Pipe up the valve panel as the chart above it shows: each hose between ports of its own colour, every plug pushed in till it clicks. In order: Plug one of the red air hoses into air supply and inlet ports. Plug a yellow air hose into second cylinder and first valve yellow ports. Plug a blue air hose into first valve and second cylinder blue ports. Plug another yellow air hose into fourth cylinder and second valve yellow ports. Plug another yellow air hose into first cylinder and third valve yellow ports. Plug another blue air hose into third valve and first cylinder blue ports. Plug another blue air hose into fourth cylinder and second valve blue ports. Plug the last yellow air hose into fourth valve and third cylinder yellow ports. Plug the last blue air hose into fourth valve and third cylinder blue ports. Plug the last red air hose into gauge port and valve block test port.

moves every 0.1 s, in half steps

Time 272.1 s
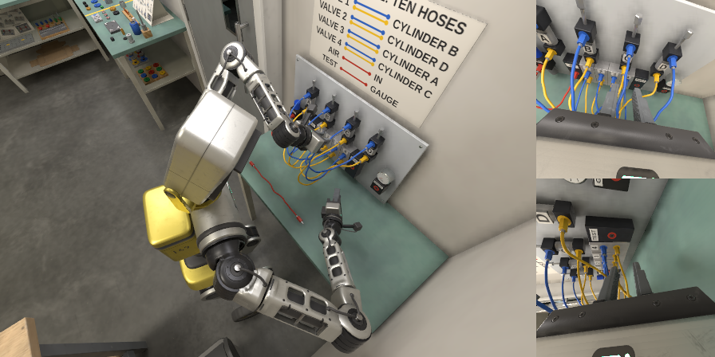C557 R560720374529523593521593471025e542676258 L544668399564562546558500419024e473614433

R488494467497508500500 L483490490e493486493
R478488435495516496500 L467478477
R474486430494522495500 L463474472500498500500
R480490441492528496500 L472480478500494500500
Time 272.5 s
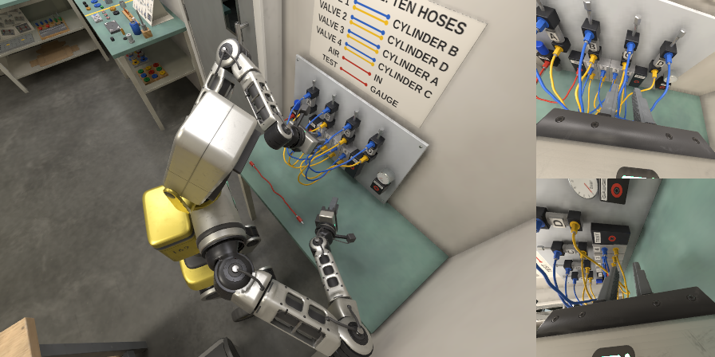C557 R556718361542525587519592465025e540671250 L537664394563562546559499420024e471611431

R484492450489532495500 L477484485500494500500
R485494454488534497500e503490505 L477484485500492500500
R487494460488536497500 L477486485500492500500
R489498464486536498500 L480486485499490498500
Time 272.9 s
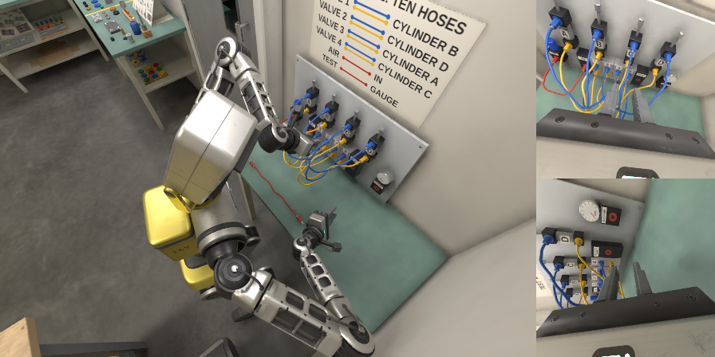C557 R553716351563531571510587453025e540669250 L532660391561562550564499423024e471607428

R490500465487536499500 L478486486499490498500
R491502470487534499500 L476484483502490499500
R493504473486534500500 L474486484502488499500
R494506475486534500500 L473492487500488500500
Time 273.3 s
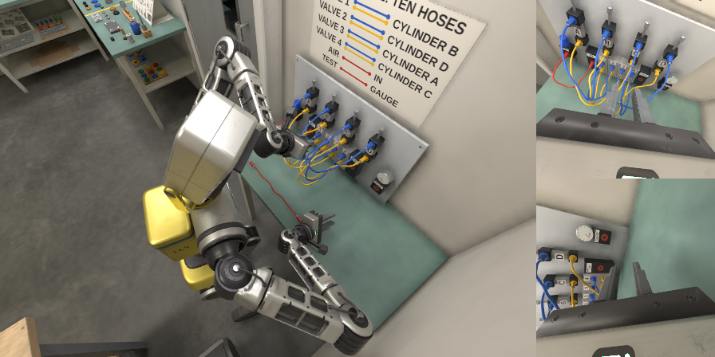C557 R551717344579538548496582443025e542674257 L527657387557561555570498429024e472604423

R494508475485534503500e512524555 L470500489500486500500e499482471
R494510475483534504500 L466506490502484499500e493474463
R496512473483532507500 L461514493502482499500e491472457
R495514472483530510505 L456526497502478499507e500480458
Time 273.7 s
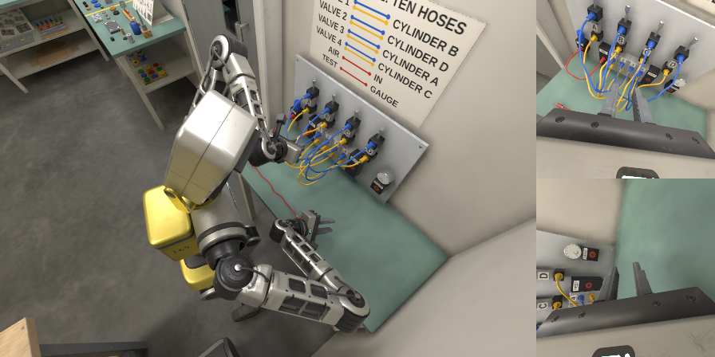C557 R550719339586546523478573436025e544679268 L519659385550560563579498439024e470599415

R493518473482526513500 L450540502503474500500e507486455
R493522476480520514500 L446554507501470502500e508484445
R492522479482516516500 L445568512501468502500e519494447
R491522484483512517500e508488521 L446580517503470500500e536512454
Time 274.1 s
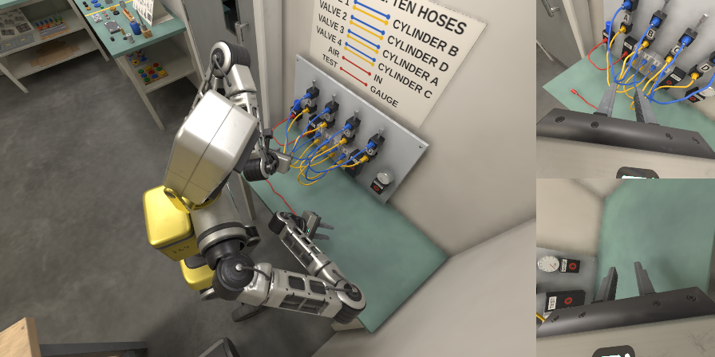C557 R548724333582557503460560431030e543683273 L507673387534559573591499458031e473596404

R491520491484510519500e516468533 L449588522503472500500e550526460
R490516497484512519500e514466537 L451592525500474500500e555534463
R487514499486514518500e513466545 L453594527500476500500e560546470
R484512502486516518500e510468552 L454592528502476499500e563560477
